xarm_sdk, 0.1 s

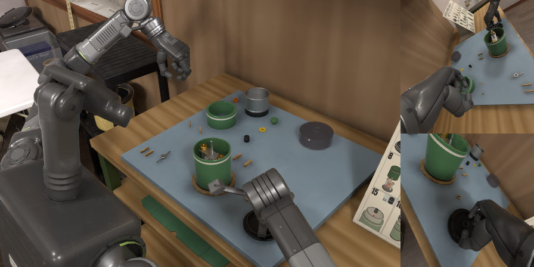R 415 -192 30, -1 0 -100, 86 50 -1, 20, tips 17 23 106, 17 71 107, 6 44 74, -10 41 66, -22 39 60. L 536 254 185, -1 1 -100, -38 93 1, 4, tips 17 -33 107, 18 -61 108, 7 -43 74, -10 -40 66, -22 -39 60. Base. Camera -84 -587 745, 52 62 -59, 74 -67 -6
right.set_servo_cartesian([414.9, -192.3, 30.1, -179.4, -0.2, 120.3])
right.set_gripper_position(174)
right.move_thumb(16.9, 22.8, 106.3)
right.move_index(16.9, 71.2, 107.3)
right.move_middle(6.2, 43.6, 74.0)
right.move_ring(-9.9, 40.6, 65.9)
right.move_little(-21.5, 39.3, 59.6)
left.set_servo_cartesian([536.1, 253.5, 185.2, 179.5, -0.3, -157.8])
left.set_gripper_position(38)
left.move_thumb(17.4, -32.7, 107.1)
left.move_index(18.1, -61.1, 108.1)
left.move_middle(6.6, -43.0, 74.4)
left.move_ring(-9.7, -40.2, 66.0)
left.move_little(-21.6, -38.9, 59.9)
base.move(0.0, 0.0, 0.0)

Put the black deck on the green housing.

right.set_servo_cartesian([414.3, -192.4, 27.8, -179.4, -0.2, 120.3])
right.set_gripper_position(175)
right.move_thumb(16.9, 22.5, 106.4)
right.move_index(16.9, 71.4, 107.4)
right.move_middle(6.1, 43.7, 74.1)
right.move_little(-21.3, 39.4, 59.7)
left.set_servo_cartesian([535.8, 253.4, 185.4, 179.5, -0.3, -157.8])
left.set_gripper_position(39)
left.move_thumb(17.8, -32.3, 106.9)
left.move_index(18.1, -61.0, 108.0)
left.move_middle(6.3, -42.9, 74.0)
left.move_ring(-9.7, -40.7, 65.4)
left.move_little(-21.4, -38.9, 60.0)
base.move(0.2, -0.1, 0.0)
